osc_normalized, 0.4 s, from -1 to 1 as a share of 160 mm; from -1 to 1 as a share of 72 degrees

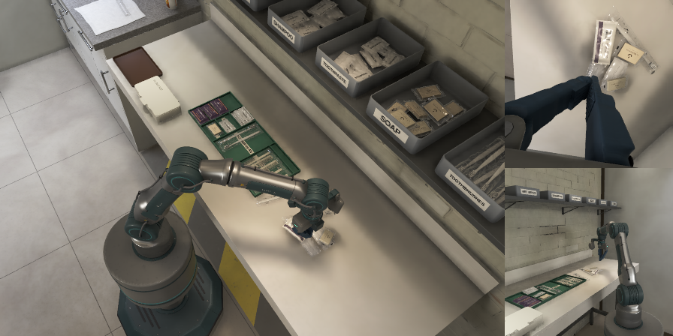R 457 -388 115, 1 1 -100, 100 4 1, 0. Base. Camera -61 -843 1422, 32 49 -81, 84 -55 0

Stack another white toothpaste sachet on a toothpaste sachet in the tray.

[-0.016, -0.048, 0.004, 0.001, 0.000, -0.034, 1.00, 0.000, 0.000, 0.000]
